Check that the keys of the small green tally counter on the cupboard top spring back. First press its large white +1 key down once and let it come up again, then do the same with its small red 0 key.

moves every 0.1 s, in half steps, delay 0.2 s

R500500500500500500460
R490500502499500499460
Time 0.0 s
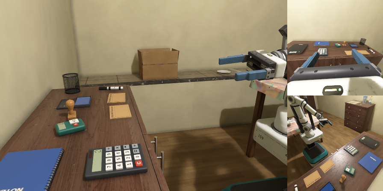C519 R560530393401511501499484599110e668469447

R476502504496502496460
R456506508494504492500
R439510510493506490460
R421512515490506487460
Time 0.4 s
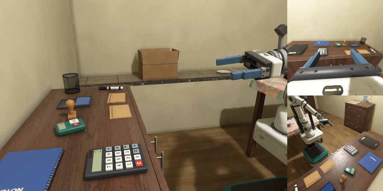C519 R557530393401512501499485599101e668469446

R405514516489506483460
R397516517487508482460
R397518517486508480460
R397518517486508480460
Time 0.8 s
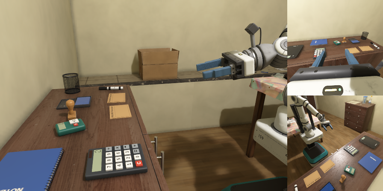C519 R539533396403524505503493600061e661468438

R397518517486508483460
R395522515486508483462
R397522517487508482500
R398522515487508482500
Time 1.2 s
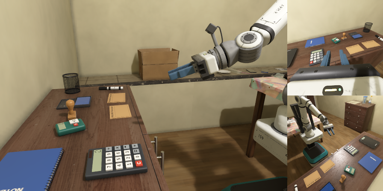C519 R519537400407535507508501600029e646469430

R398524515487508482500
R398528515486508483500
R400530514486508483500
R400532511487508482500
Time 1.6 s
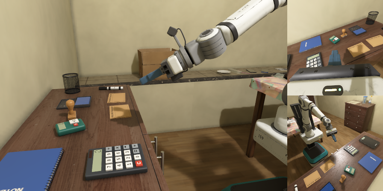C519 R498542403413548508515509598000e628473425

R400536511486508480500
R403540511484508482500
R407544509486506483500
R417546508487506485500
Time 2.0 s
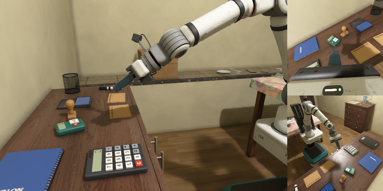C519 R476549406421561508523517596000e607482423

R428546505489506486500
R445540505491506489500
R458534503494504492500
R472524500494502494500
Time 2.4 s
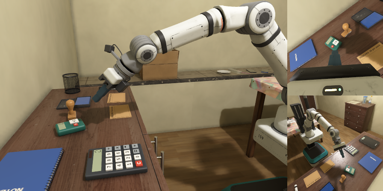C519 R457559409430571505531523592000e589497422

R482518502496502496500
R490510502
hold
hold
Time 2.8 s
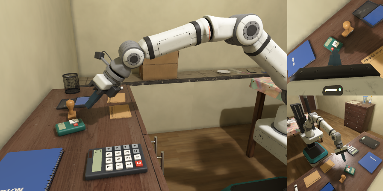C519 R451564409433574504534525591000e581505422

hold
hold
hold
R486502500
R469506500
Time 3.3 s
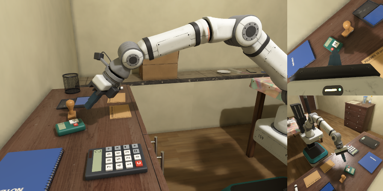C519 R451565409433574504534525591000e580506422

R451514502
R445516502
R446522501
R455528500
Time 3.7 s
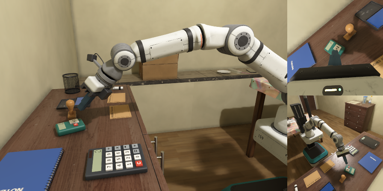C519 R443566409433574504534525591000e575513421

R469528500
R482526502
R492518500
R497512500
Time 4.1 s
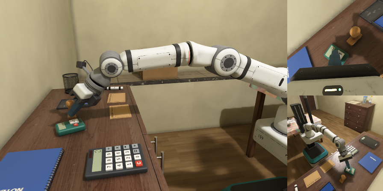C519 R435572410433574504534525591000e566530421

hold
hold
hold
R500502500
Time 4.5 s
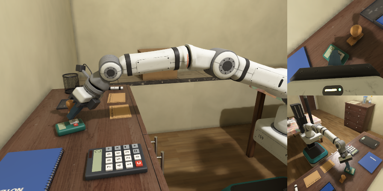C519 R434574410433574504534525591000e565532421

R500504500
R500508500
R500508500
R500510500
R500510500
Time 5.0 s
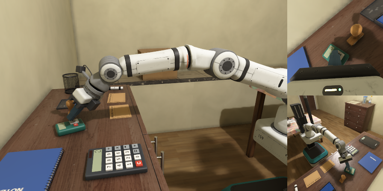C519 R434575410433574504534525591000e565532421

R503510500
R503510500
R500510500
R500500500
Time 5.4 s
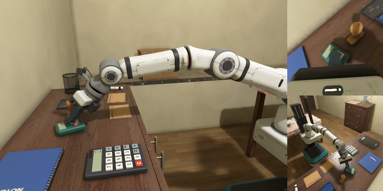C519 R434577410433574504533525591000e565532421

R500498500
hold
hold
hold
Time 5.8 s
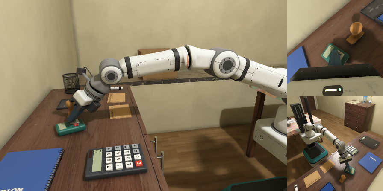C519 R434577410433574504534525591000e566532421

hold
R500492500
R500484500
R500480497
R503482494
R508488486
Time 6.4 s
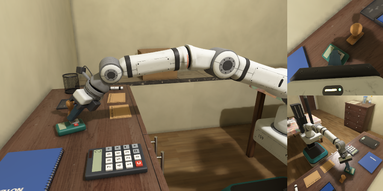C519 R434575410433574504534525591000e566532421

R513492479
R515498476
R513504479
R508508486
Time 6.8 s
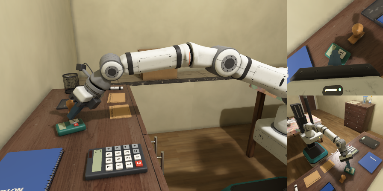C519 R436573407433574504534525591000e567530419

R506508491
hold
hold
R500500500
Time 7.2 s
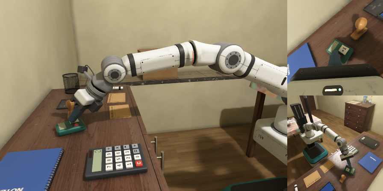C519 R438574403433574504534525591000e568527418

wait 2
R503500500
R503502500
R503506500
R503508500
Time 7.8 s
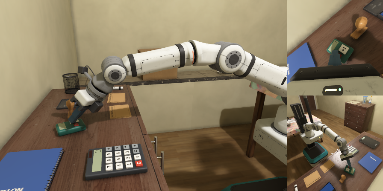C519 R438575403433574504534525591000e568527418

R503508500
R503508500
R501508501
R500510500
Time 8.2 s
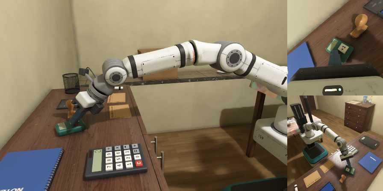C519 R438576403433574504534525591000e569526418

R500512500
R500500500
hold
hold
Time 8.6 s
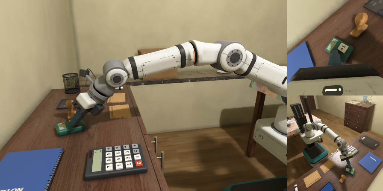C519 R439577403433574504533525591000e569526418

hold
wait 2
R500492500
R500484500
R500478500
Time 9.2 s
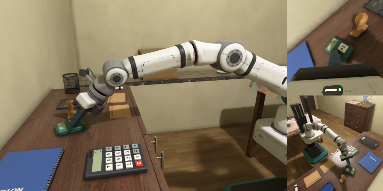C519 R439577403433574504534525591000e569526418

R500478500
hold
hold
hold
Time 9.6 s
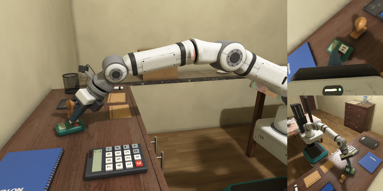C519 R439573403433574504534525591000e569525418

R501486501500500500540
R503470500500500500540
R511452500500500500540
R518444498500500500540
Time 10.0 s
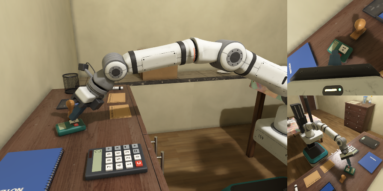C519 R439571403433574504534525591000e569525418

R528436500500500500540
R535432498500500500540
R544430498500500500540
R547434498500500500540
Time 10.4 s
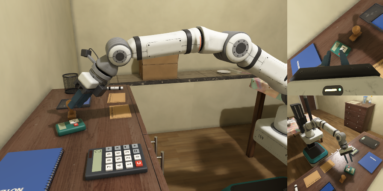C519 R443559403433574504534525591033e573518418

R545444497500500500540
R541452498500500497540
R533462498500500497540
R527470498500500500537
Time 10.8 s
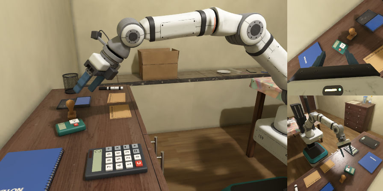C519 R453546402433574504533525591069e582505419

R520480497
R514486500
R507494501
hold
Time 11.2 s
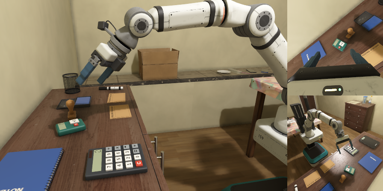C519 R458541402433574504533525591105e587499419

hold
hold
hold
hold
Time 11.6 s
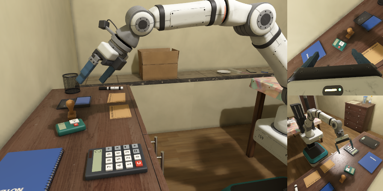C519 R458540402433574504533525591110e588498420

hold
hold
hold
hold
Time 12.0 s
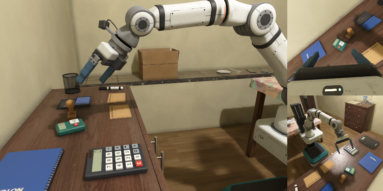C519 R458540402433574504533525591110e588498420

done
